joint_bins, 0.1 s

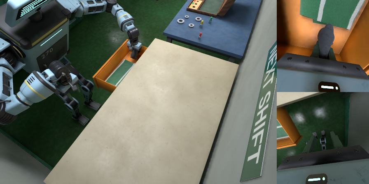R joints 108 45 -75 121 87 -100 76, 428 -182 929, 1 0 -100, 0 -100 0, 50. L joints 80 71 -74 98 75 -71 -62, 450 446 725, 0 -1 -100, -100 0 0, 19. Torso joints 389. Base. Camera 1056 -452 1730, -32 47 -82, 86 50 -5

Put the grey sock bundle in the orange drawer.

128 128 128 128 128 128 128 116 126 126 125 124 126 133 128 25 128 128 128 128
